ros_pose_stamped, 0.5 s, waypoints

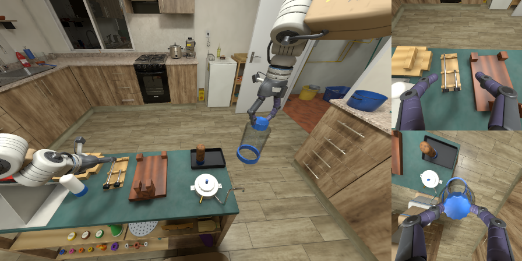R 464 -274 385, 0 -1 -100, 25 -97 0, 44, tips 0 -30 145, 0 30 146. L 485 353 203, 67 1 -75, 4 -100 2, 74, tips 0 45 146, 0 -46 146. Base. Camera 105 -7 652, 77 -7 -64, -9 -100 0
right_pose: {position: {x: 0.4641, y: -0.2736, z: 0.3847}, orientation: {x: 0.992, y: 0.125, z: -0.002, w: 0.002}}
right_gripper: {position: 0.0438}
right_thumb: {thumb_x: 0.0000, thumb_y: -0.0300, thumb_z: 0.1450}
right_index: {index_x: 0.0000, index_y: 0.0304, index_z: 0.1461}
left_pose: {position: {x: 0.4855, y: 0.3531, z: 0.2029}, orientation: {x: 0.934, y: 0.022, z: 0.356, w: 0.001}}
left_gripper: {position: 0.0742}
left_thumb: {thumb_x: 0.0000, thumb_y: 0.0453, thumb_z: 0.1456}
left_index: {index_x: 0.0000, index_y: -0.0455, index_z: 0.1463}
base: {forward: 0.0000, left: 0.0000, turn_left: 0.000}

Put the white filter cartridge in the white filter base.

right_pose: {position: {x: 0.4639, y: -0.2732, z: 0.3852}, orientation: {x: 0.992, y: 0.125, z: -0.002, w: 0.002}}
right_gripper: {position: 0.0288}
right_thumb: {thumb_x: 0.0000, thumb_y: 0.0081, thumb_z: 0.1270}
right_index: {index_x: 0.0000, index_y: -0.0245, index_z: 0.1131}
left_pose: {position: {x: 0.4502, y: 0.5277, z: 0.1712}, orientation: {x: 0.921, y: 0.197, z: 0.329, w: -0.071}}
left_gripper: {position: 0.0739}
left_thumb: {thumb_x: 0.0000, thumb_y: 0.0455, thumb_z: 0.1455}
left_index: {index_x: 0.0000, index_y: -0.0452, index_z: 0.1463}
base: {forward: -0.0001, left: 0.0000, turn_left: 0.000}
